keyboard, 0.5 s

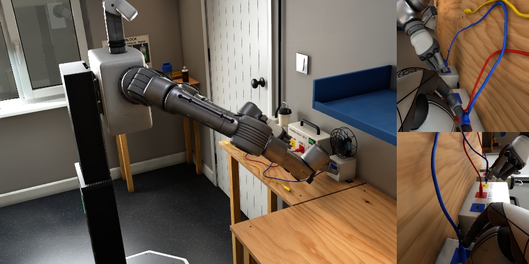R 468 800 1453, 73 63 27, -34 0 94, 14, tips 16 29 122, 18 72 124, 7 47 80, -11 44 71. L 340 784 1672, 66 71 26, -37 0 93, 3, tips 18 -38 122, 18 -66 124, 7 -48 67, -12 -47 60. Camera 845, -3 38 92, 100 7 0

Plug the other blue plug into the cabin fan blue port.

R> a10 r34 s16 j1 L> d5 r13 s16 x3
